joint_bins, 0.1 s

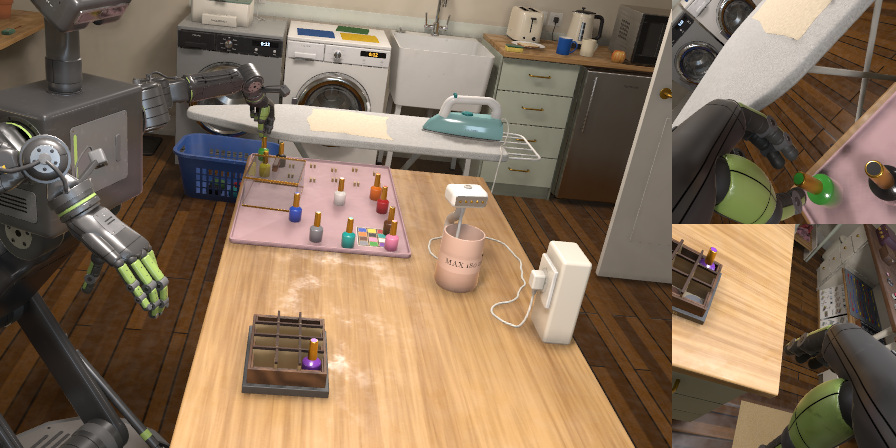R joints 141 86 -121 131 84 -73 39, 385 -311 1059, 1 0 -100, 99 15 1, 96, tips 15 -12 123, 21 106 124, 4 106 125, -13 107 122, -28 104 102. L joints 109 126 -95 70 48 -66 46, 19 861 936, 0 7 -100, 14 -99 -7, 25, tips 15 -27 124, 24 -67 126, 6 -67 126, -10 -40 66, -22 -39 59. Torso joints 397. Base. Camera 969 -1081 1626, -30 86 -41, 92 38 11

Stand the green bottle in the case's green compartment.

128 128 128 128 128 128 128 255 128 128 128 128 128 128 128 128 128 128 128 128 128 128 128 129 128 125 128 128 130 129 50 129 124 127 128 130 127 128 130 127 128 128 127 128 128 128 128 128 128 128
